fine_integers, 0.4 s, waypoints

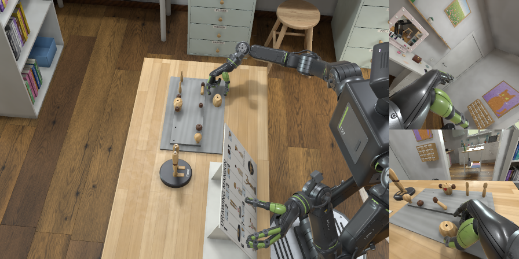R 422 -531 50, 18 68 -71, 97 -25 0, 36, tips 15 12 124, 15 81 125, 6 43 74, -10 40 66, -21 39 60. L 555 303 486, 98 -22 2, -22 -97 -9, 96, tips 15 12 123, 21 -106 124, 4 -106 125, -13 -107 122, -28 -104 102. Base. Camera 839 824 1599, -14 -60 -79, -98 20 3
42199,-53095,4984,-20065,-15621,-8269,3567,1550,1175,12429,1497,8142,12536,639,4341,7433,-1029,4018,6579,-2131,3895,5970,55495,30309,48604,21092,-3366,21768,9600,1503,1199,12308,2111,-10566,12424,395,-10620,12530,-1256,-10689,12154,-2815,-10438,10222,0,0,0

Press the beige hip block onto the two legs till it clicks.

42535,-51420,3379,-19949,-15670,-8189,2730,1513,1704,12428,1497,7391,12538,655,4343,7369,-1043,4043,6579,-2072,3897,5901,55523,30330,48586,21095,-3348,21752,9600,1502,1195,12310,2112,-10563,12425,395,-10616,12531,-1257,-10692,12153,-2815,-10436,10223,2,10,1
